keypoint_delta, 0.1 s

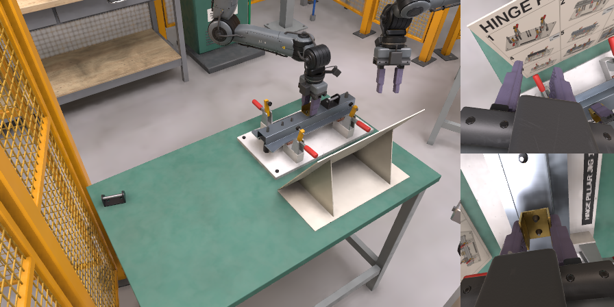R 268 853 1121, 0 100 0, -52 0 85, 35. L 469 684 992, 0 92 -39, -100 4 8, 38. Base. Camera 986, -2 69 72, 100 2 0

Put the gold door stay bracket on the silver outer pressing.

R500505500494501510508501489 L500500500
